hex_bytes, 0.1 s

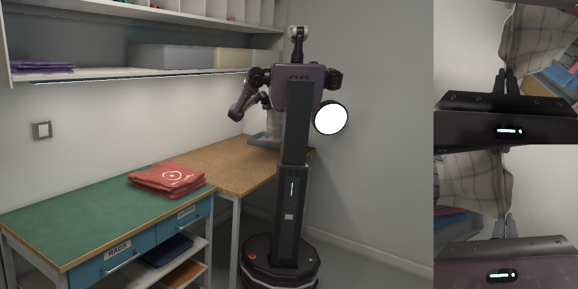R 534 405 2455, 40 50 77, 23 -87 44, 3. L 435 405 2509, 40 50 77, -23 87 -45, 4. Base. Camera 1517, 1 28 96, 100 -3 0

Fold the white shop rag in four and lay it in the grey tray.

7FB8767AD800800800FCB80177E7B6800800800F86800800800
